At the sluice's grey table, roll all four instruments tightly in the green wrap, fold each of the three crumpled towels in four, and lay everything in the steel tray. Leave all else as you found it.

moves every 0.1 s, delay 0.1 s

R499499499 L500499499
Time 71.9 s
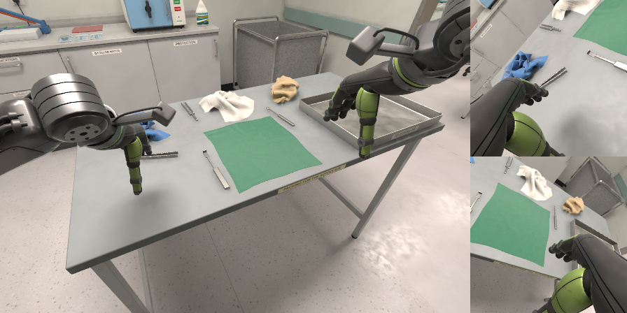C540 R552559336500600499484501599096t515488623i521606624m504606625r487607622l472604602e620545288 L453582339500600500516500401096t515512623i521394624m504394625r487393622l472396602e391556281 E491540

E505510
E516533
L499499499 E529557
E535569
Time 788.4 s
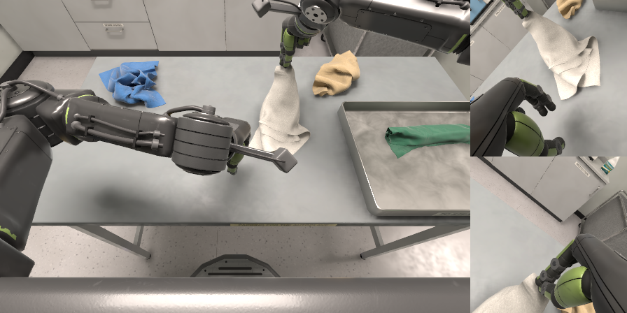C558 R535593379499600500500500600000t514538624i523542622m507548626r490543556l478542551e596540306 L503606315500600500474500403040t515480625i524426626m506426625r490460566l478461559e424568311 E500558

R502492498
hold
R500498499
hold
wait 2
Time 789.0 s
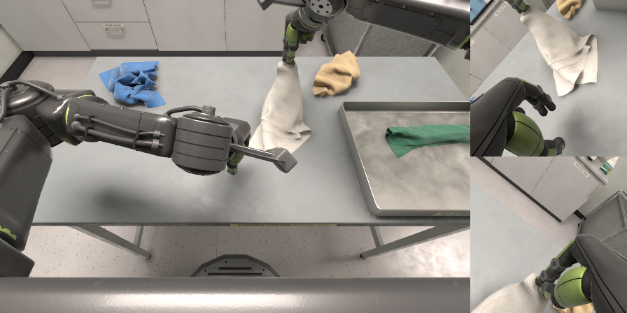C558 R536590379500600500500500600000t514538624i523542622m507548626r490543556l478542551e597538305 L503606315500600500474500403040t515480625i524426626m506426625r490460566l478461559e423568311 E500558

hold
hold
R499499499
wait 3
L501499502t500496499i500503499m500502499
L503500506t500491499i500506499m500504499r500500498l501500499
L506501512500499500500t500497500i500503500m500501500r501500500l501500500
L509502518501498500500t500494499i500503499m500503499r500500499l501500499e506497503
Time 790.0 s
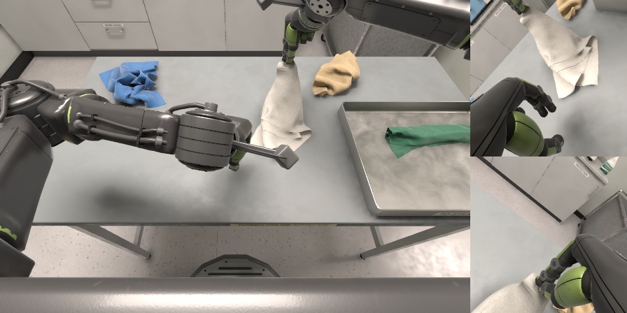C558 R536590379500600500500500600000t514538624i523542622m507548626r490543556l478542551e597538305 L504606317500600500474500403031t515475624i524430625m506428625r490460565l479461559e424568311 E500558

L511503522t500504500i500498500m500500501r500500501l500500501
R499498499 L512504525501498500500
L513504526501498499500m500499501
L513505525501498499500
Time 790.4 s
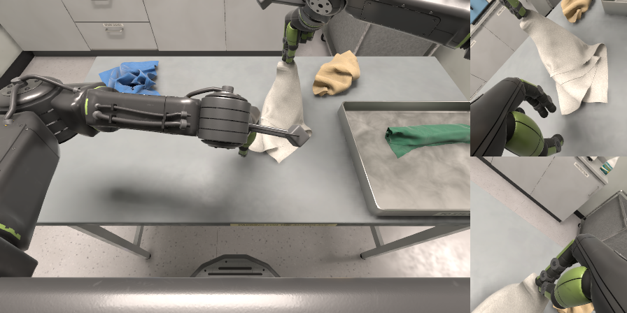C558 R535590379500600500500500600000t514538624i523542622m507548626r490543556l478542551e597538305 L509608327500600501477501403034t515477624i524429625m506428625r490460566l479461560e427567312 E500558

L512507523
L510509521501499500500
L509512517
L506515513e506504500
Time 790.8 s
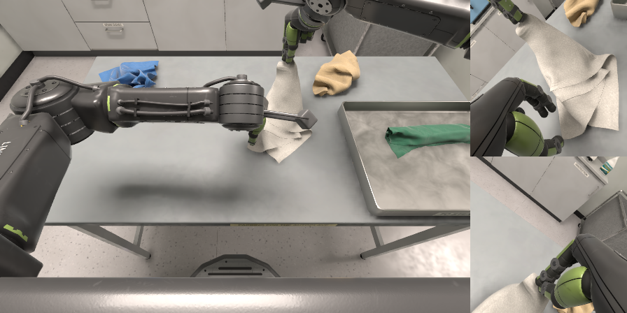C558 R535590379500600500500500600000t514538624i523542622m507548626r490543556l478542551e596538305 L514612338500600502479501402035t515478624i524428625m506428625r490460566l479461560e432568313 E500558

L504514509
L502512506
L501511502501500499500
L500509500
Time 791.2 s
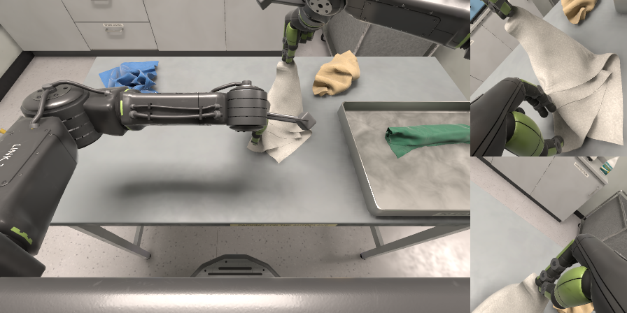C558 R535590379499600500500500600000t514538624i523542622m507548626r490543556l478542551e597538305 L516618342500600502479502402035t515478624i524428625m506428625r490460566l479461560e434571313 E500558

L499506500
L499505500
L499504499
L499502499
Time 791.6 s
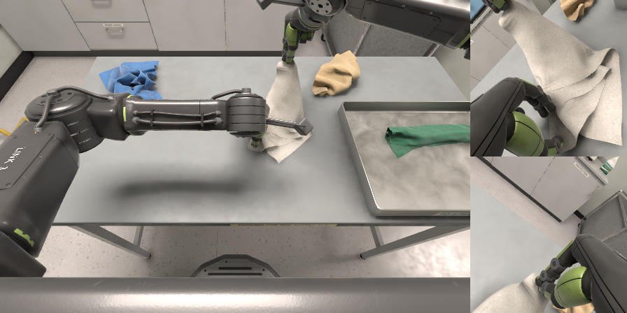C558 R535590379499600500500500600000t514538624i523542622m507548626r490543556l478542551e597538305 L517622342501600503479503402035t515478624i524428625m506428625r490460566l479461560e434573312 E500558

L499502499
L499503499
L500503499
L500502499
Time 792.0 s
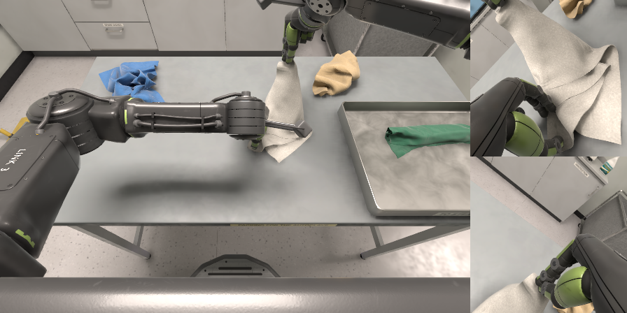C558 R535590379499600500500500600000t514538624i523542622m507548626r490543556l478542551e597538305 L517623342501600502479503402035t515478624i524428625m506428625r490460566l479461560e434574312 E500558

hold
Lt500500501
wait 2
Lt500495500i500504500m500505500
hold
Lt501494500i500504500m500505500
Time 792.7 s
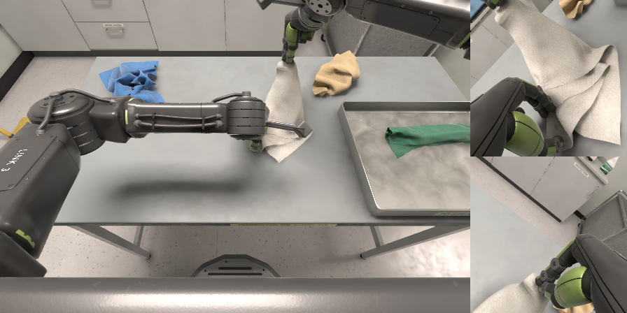C558 R535590379500600500500500600000t514538624i523542622m507548626r490543556l478542551e596538306 L517623342501600502479502402031t514477625i524430625m506431626r490460566l479461560e434574312 E500558

Lt501495500i500504500m500505500
Lt501495500i500504500m500505500
Lt500495500i500505500m500506500
Lt500495500i500505500m500506500
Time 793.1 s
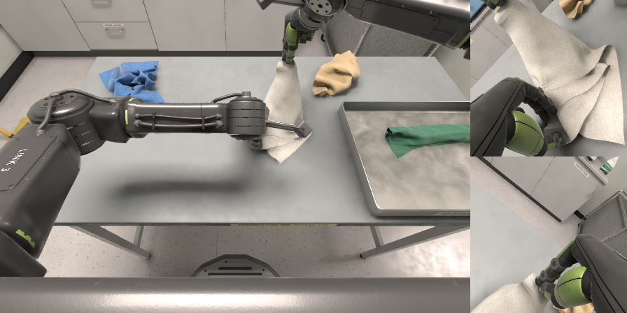C558 R535590379500600500500500600000t514538624i523542622m507548626r490543556l478542551e597538306 L517623342501600502479503402020t515471625i524434625m506437626r490460566l479461560e434574312 E500558

Lt500495500i500505500m500506500
Lt500495500i500505500m500506500
Lt500495500i500506500m500506500
Lt500495500i500506500m500506500
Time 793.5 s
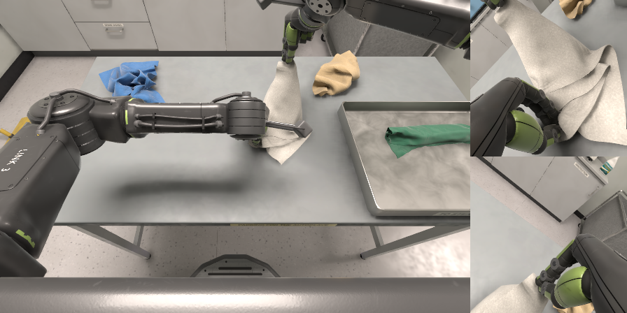C558 R535590379500600500500500600000t514538624i523542622m507548626r490543556l478542551e596538306 L517623342501600503479503402008t515465625i524440626m506444626r490460566l479461560e434574312 E500558

Lt500495500i500506500m500506500
Lt500495500i500506500m500506500
Lt500493499i500507499m500506499
Li500507499m500502499
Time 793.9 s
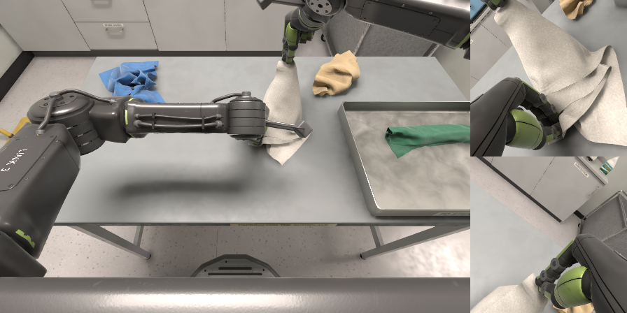C558 R535590379500600500500500600000t514538624i523542622m507548626r490543556l478542551e596538306 L517623342501600503479503402001t515463626i524446626m507449627r490460566l479461560e434574312 E500558

Lt500495498m500504498
Lt501484495i498506498m499509496r500500499l500500499
Lt502474489i496510495m498514492r500500497l501500497
Lt504467485i495513494m497517490
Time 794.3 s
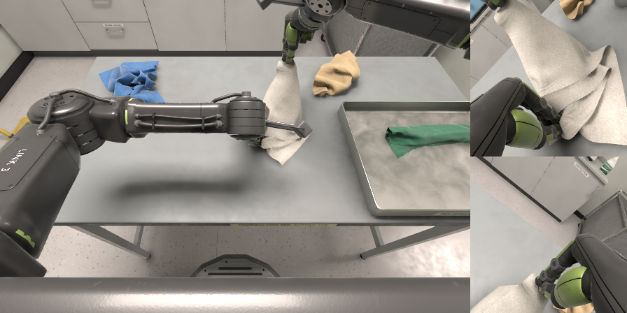C558 R535590379500600500500500600000t514538624i523542622m507548626r490543556l478542551e597538306 L517623342501600503479503402000t515462625i524450625m507449627r490460565l478461559e434574312 E500558

Lr500500497
Li497513494r500500497l501500497
hold
Lr500500497
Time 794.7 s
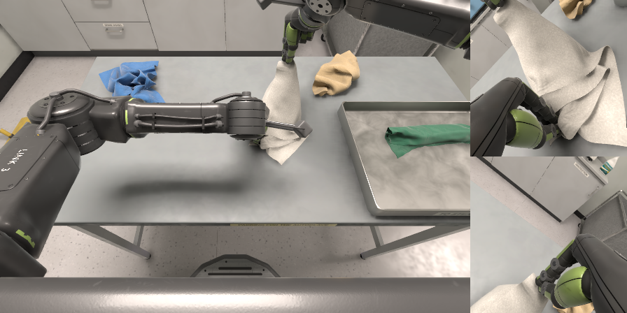C558 R535590379499600500500500600000t514538624i523542622m507548626r490543556l478542551e596538306 L517623342501600503479503402000t515461625i521450625m507450626r490460561l479461556e434574312 E500558

Lr500500497l500500498
Ll500500498
Lr500499497l500499498
hold
Ll500499499
Lr499499499l500499499
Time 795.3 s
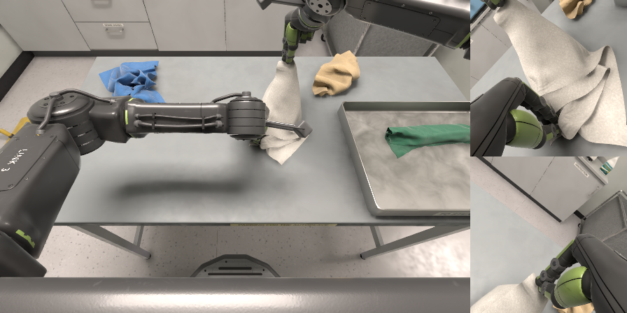C558 R535590379500600500500500600000t514538624i523542622m507548626r490543556l478542551e597538306 L517623342501600503479503402000t515461625i522450625m507450626r490459557l479459552e434574312 E500558

hold
Lr500499499l500499499
Lr500498499
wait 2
L499501498
L498499498
L498496498
L498493499
L497490499
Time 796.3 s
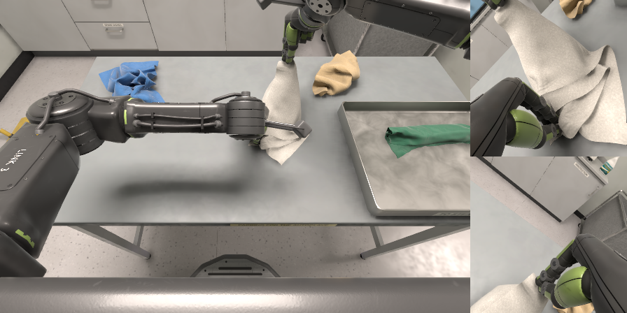C558 R535590379499600500500500600000t514538624i523542622m507548626r490543556l478542551e596538305 L516623342501600502479503402000t515461625i522450625m507450626r490457556l478458551e434574312 E500558

L497489498
L496490497500501500500
L495490497500502500500
L492490496500504500500
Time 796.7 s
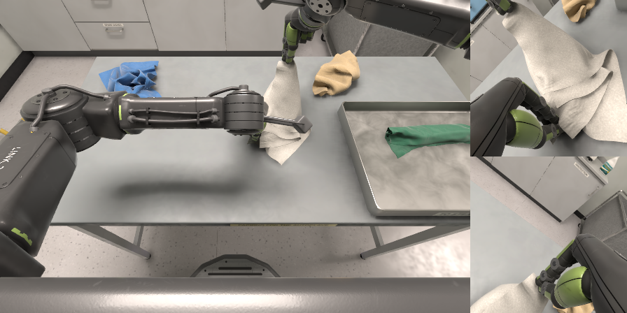C558 R535590379499600500500500600000t514538624i523542622m507548626r490543556l478542551e597538305 L515619341501600503478503402000t515461625i522450625m507450626r490457556l478458551e432572312 E500558

L489491495499507501500e484491499
L486492494499509500500e481491497
L485493493499509500500e479494495
L486494494499508500500e481494495
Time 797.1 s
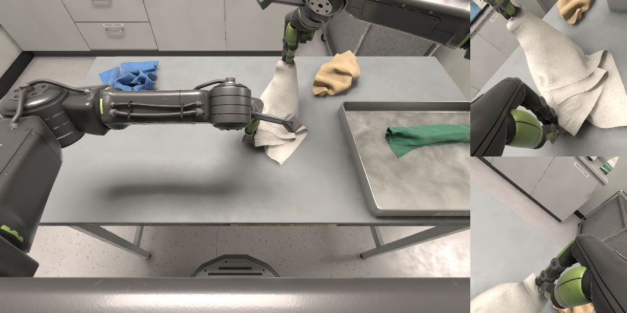C558 R535590379499600500500500600000t514538624i523542622m507548626r490543556l478542551e597538305 L511615339500600502469502405000t515461625i522450625m507450626r490457556l478458551e426569311 E500558

L489495495499507500500
L492496496499506500500
L495497497499504500500
hold
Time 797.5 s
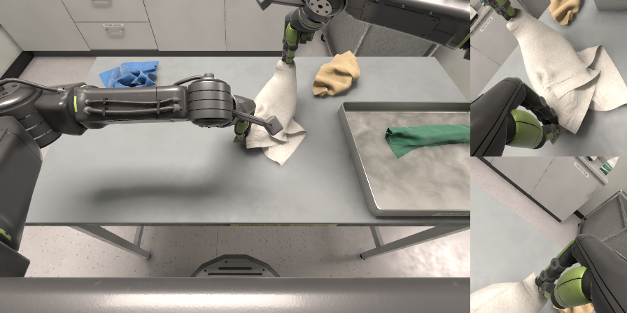C558 R536590379500600500500500600000t514538624i523542622m507548626r490543556l478542551e597538305 L506614337500600500459500409000t515461625i522450625m507450626r490457556l478458551e419567310 E500558

hold
hold
R499501499 L498499499500501500500
R498504499 L495498499500502500500
R496508499 L491497498501503500500
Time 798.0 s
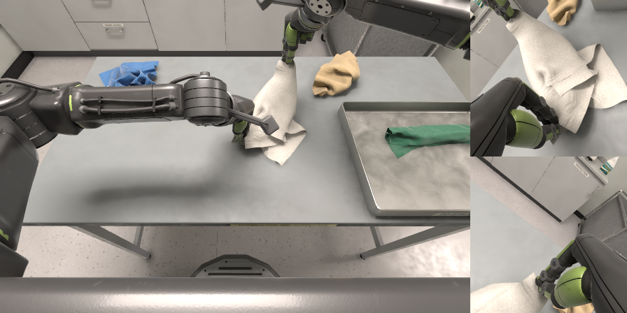C558 R535590379499600500500500600000t514538624i523542622m507548626r490543556l478542551e597539305 L506613337500600500457500410000t515461625i522450625m507450626r490457556l478458551e418567309 E500558

R495511499 L488497498501504500500
R494515500 L486496498500506500500
R493517501 L485496498500507500500
R492519500 L484496498500507500500
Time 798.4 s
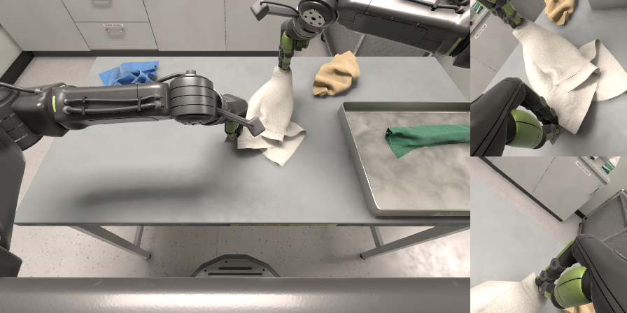C558 R534595379499600500500500600000t514538624i523542622m507548626r490543556l478542551e595541307 L501612337500600500451500413000t515461625i522450625m507450626r490457556l478458551e412566307 E500558

R493518500 L483495498500507500500
R493518500e493508504 L484495498500507500500
R493518500e491506505 L484495498500507500500
R494516500 L486496499500506500500
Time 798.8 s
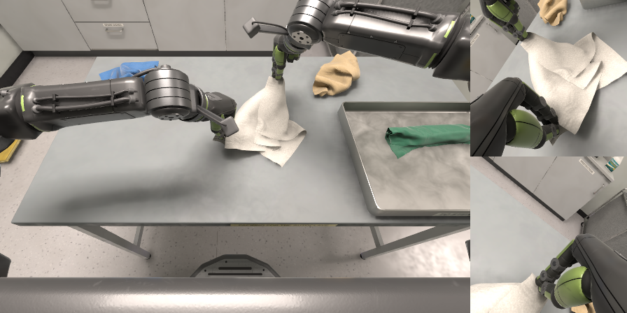C558 R531604379499600500500500600000t514538624i523542622m507548626r490543556l478542551e593545308 L494611336500600500442500418000t515461625i522450625m507450626r490457556l478458551e404564302 E500558

R495513500 L488496499500505500500
R497510500 L492497498500504500500
R498505500 L495498498
hold
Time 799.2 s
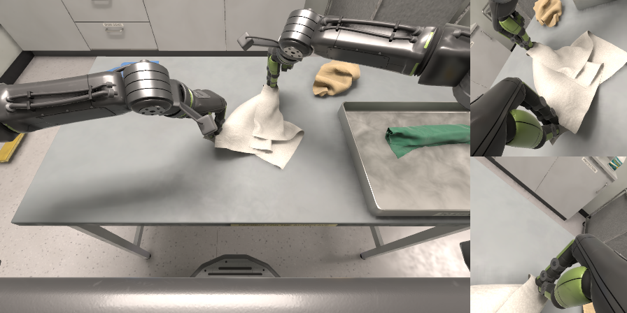C558 R528610380499600500500500600000t514538624i523542622m507548626r490543556l478542551e591548310 L489610336500600500436500423000t515461625i522450625m507450626r490457556l478458551e399562299 E500558

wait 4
R501499499
hold
L500499499
hold
hold
Rt504526489i497496498m498488493l500500501
Rt502510495i500508502m499502497r500498504l501498502
Rt501489500i501524503m500519500r500496505l500499504
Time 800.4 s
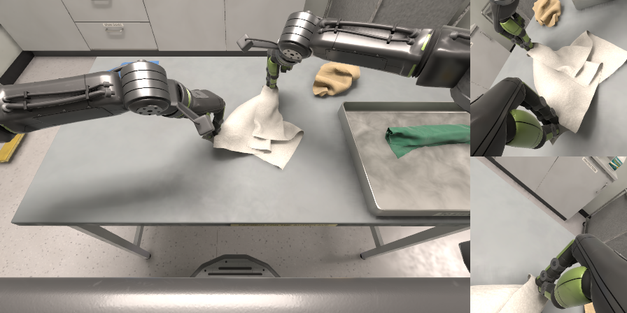C558 R528611380499600500500500600000t514538624i523542623m507548626r490543556l478542551e590548310 L488610336500600500436500423000t515461625i522450625m507450626r490457556l478458551e398562298 E500558

Rt501480501i502527503m500522500r500498509l500498505
Rt500477502i501522501m500524501r500499506l500499504
Rt500488500i500514499m500512500r500500504l500500502
Rr500500502l501500502
